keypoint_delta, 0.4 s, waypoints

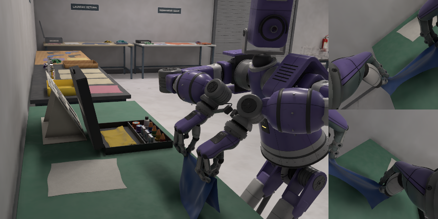R 86 420 989, -1 100 0, -96 -1 -29, 0, tips 15 41 123, 23 53 125, 6 52 124, -10 43 56. L 137 422 821, 0 100 0, 96 0 29, 0, tips 14 -37 124, 25 -48 125, 6 -52 124, -10 -43 56. Base. Camera 556, 1 27 96, 100 -3 0

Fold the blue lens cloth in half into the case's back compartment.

R482472512502499501502500500t501511496i499495498m500496498r500500500 L485472512502499501502499501t502488496i497508497m500502499r500500500 B500500500
